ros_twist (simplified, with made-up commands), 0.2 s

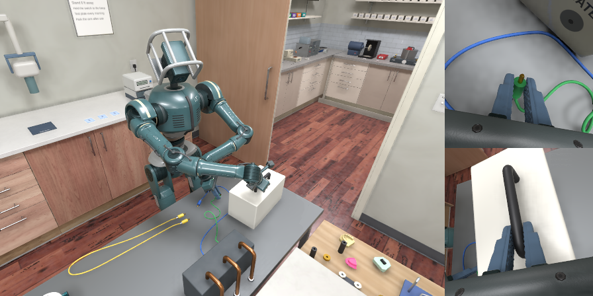R 562 33 186, -23 64 -74, 97 9 -23, 14. L 376 -32 36, 37 27 -89, 58 -81 -1, 15. Base. Camera 1022 -708 899, -58 62 -53, 72 69 2

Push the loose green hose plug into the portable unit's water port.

right_twist: {linear: {x: 0.000, y: 0.000, z: 0.000}, angular: {x: 0.00, y: 0.00, z: 0.00}}
right_gripper: {position: 0.000}
left_twist: {linear: {x: 0.030, y: 0.024, z: -0.034}, angular: {x: 0.00, y: 0.00, z: 0.00}}
left_gripper: {position: 0.013}
cmd_vel: {linear: {x: 0.000, y: 0.000}, angular: {z: 0.00}}
